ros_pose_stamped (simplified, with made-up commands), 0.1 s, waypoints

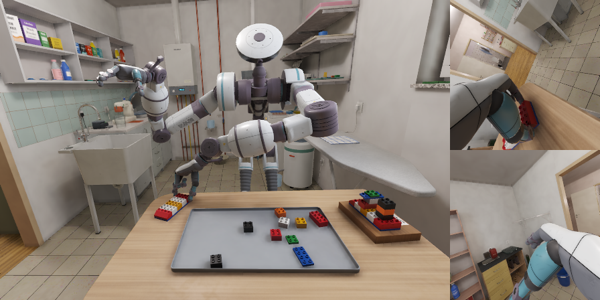R 566 -546 496, 82 20 -54, 45 -80 39, 119, tips 21 -14 152, 30 130 154, 6 130 155. L 578 -352 27, 43 -17 -89, 32 95 -2, 37, tips 20 -17 153, 21 -94 154, 9 -56 78. Camera 1380 -53 482, -95 -12 -29, -11 99 -5
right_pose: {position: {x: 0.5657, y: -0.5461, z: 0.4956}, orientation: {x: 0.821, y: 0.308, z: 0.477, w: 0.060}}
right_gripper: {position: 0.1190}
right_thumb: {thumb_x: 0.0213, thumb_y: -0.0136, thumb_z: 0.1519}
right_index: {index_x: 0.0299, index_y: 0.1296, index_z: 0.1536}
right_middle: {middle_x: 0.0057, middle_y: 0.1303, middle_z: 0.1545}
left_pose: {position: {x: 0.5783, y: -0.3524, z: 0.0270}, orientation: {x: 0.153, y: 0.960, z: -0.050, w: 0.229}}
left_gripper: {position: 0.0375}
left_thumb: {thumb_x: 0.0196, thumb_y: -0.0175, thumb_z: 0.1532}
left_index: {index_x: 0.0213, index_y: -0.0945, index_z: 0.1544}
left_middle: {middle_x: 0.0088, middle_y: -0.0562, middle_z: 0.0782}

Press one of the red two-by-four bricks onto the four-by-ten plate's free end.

right_pose: {position: {x: 0.5674, y: -0.5476, z: 0.4949}, orientation: {x: 0.820, y: 0.310, z: 0.477, w: 0.058}}
right_thumb: {thumb_x: 0.0212, thumb_y: -0.0135, thumb_z: 0.1519}
left_pose: {position: {x: 0.5796, y: -0.3522, z: 0.0125}, orientation: {x: 0.160, y: 0.960, z: -0.045, w: 0.227}}
left_gripper: {position: 0.0220}
left_thumb: {thumb_x: 0.0247, thumb_y: -0.0523, thumb_z: 0.1463}
left_index: {index_x: 0.0263, index_y: -0.0609, index_z: 0.1456}
left_middle: {middle_x: 0.0088, middle_y: -0.0562, middle_z: 0.0781}
